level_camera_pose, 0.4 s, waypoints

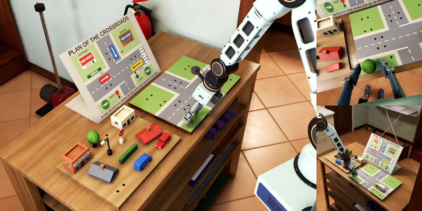R 111 918 998, -31 93 22, 59 0 81, 62. Camera 985, -1 66 75, 100 2 0
R528730500469593522559500581062

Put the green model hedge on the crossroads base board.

R525717497469593522557500582061
